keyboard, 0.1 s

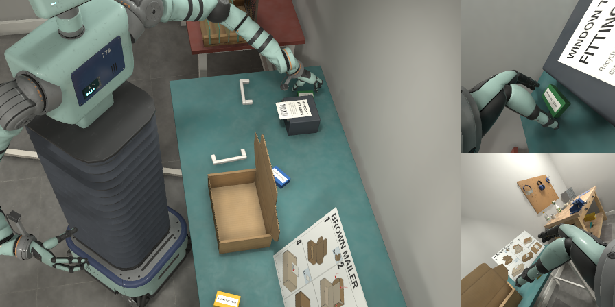R -344 1258 607, 90 11 41, 42 -9 -90, 81, tips 13 -10 103, 18 89 104, 3 90 105. L 320 1516 1380, 2 98 21, -100 2 -2, 76, tips 13 5 105, 18 -82 106, 3 -84 105. Base. Camera 1563, 2 81 58, 100 -3 0

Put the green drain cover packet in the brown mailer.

L> f9 q1
